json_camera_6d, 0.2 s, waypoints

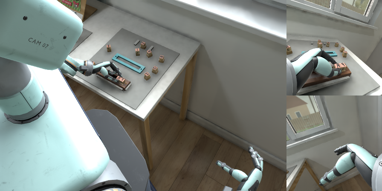R 257 172 669, -25 -48 84, 94 -34 8, 81, tips 13 -10 103, 18 89 104, 3 90 105. L -105 -73 1012, 73 67 17, -56 71 -43, 5, tips 13 -26 105, 13 -51 106, 6 -38 53. Base. Camera 832, -6 -55 -84
{"right": {"position": [0.257, 0.172, 0.669], "rotation": [-0.249, -0.809, -0.533, 0.936, -0.343, 0.083], "gripper": 0.081, "thumb": [0.013, -0.010, 0.103], "index": [0.018, 0.089, 0.104], "middle": [0.003, 0.090, 0.105]}, "left": {"position": [-0.105, -0.073, 1.012], "rotation": [0.401, -0.218, -0.890, -0.557, 0.713, -0.426], "gripper": 0.005, "thumb": [0.013, -0.026, 0.105], "index": [0.013, -0.051, 0.106], "middle": [0.006, -0.038, 0.053]}, "base": [0.000, 0.000, 0.000]}

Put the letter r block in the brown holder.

{"right": {"position": [0.257, 0.172, 0.669], "rotation": [-0.249, -0.808, -0.533, 0.936, -0.343, 0.083], "gripper": 0.081, "thumb": [0.013, -0.010, 0.103], "index": [0.018, 0.089, 0.104], "middle": [0.003, 0.090, 0.105]}, "left": {"position": [-0.105, -0.073, 1.013], "rotation": [0.407, -0.226, -0.885, -0.555, 0.708, -0.437], "gripper": 0.007, "thumb": [0.013, -0.025, 0.105], "index": [0.013, -0.053, 0.106], "middle": [0.006, -0.037, 0.053]}, "base": [0.001, -0.001, 0.000]}
